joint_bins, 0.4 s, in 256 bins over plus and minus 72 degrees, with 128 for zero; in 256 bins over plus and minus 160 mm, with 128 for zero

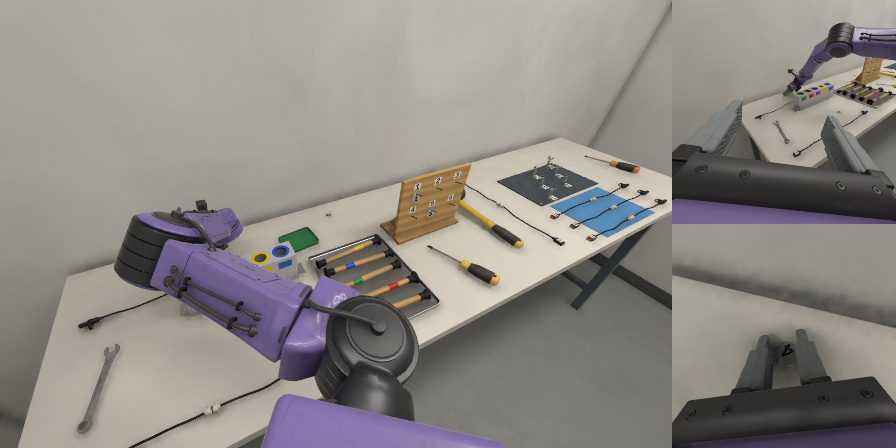R joints 102 9 -51 77 137 -44 99, 585 -637 18, 64 -30 -71, -43 -90 0, 29. L joints 141 49 26 102 59 -68 67, 519 122 311, 9 -99 -7, -97 -7 -25, 94. Torso joints 717. Head -78 39. Camera 67 -84 624, 16 -76 -63, -98 -20 0

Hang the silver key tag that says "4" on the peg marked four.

136 126 126 133 121 127 132 73 128 128 128 128 128 128 128 255 128 128 128
